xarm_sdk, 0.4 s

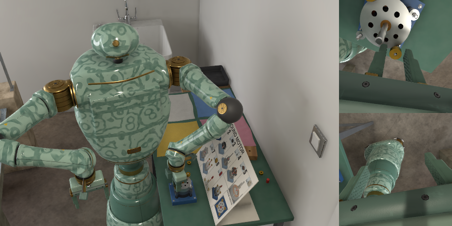R 354 -209 275, 0 1 -100, 1 -100 -1, 98. L 265 145 106, -1 0 -100, 100 3 -1, 30. Base. Camera 1215 -180 1335, -74 23 -63, 32 95 -2
right.set_servo_cartesian([354.1, -208.7, 274.6, -179.5, 0.2, 0.6])
right.set_gripper_position(754)
left.set_servo_cartesian([265.0, 145.0, 105.7, -179.3, 0.3, 91.5])
left.set_gripper_position(233)
base.move(0.0, 0.0, 0.0)

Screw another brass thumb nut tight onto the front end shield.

right.set_servo_cartesian([354.1, -208.2, 274.7, -179.5, 0.2, 0.6])
left.set_servo_cartesian([264.6, 145.1, 104.8, -179.4, -0.2, 146.6])
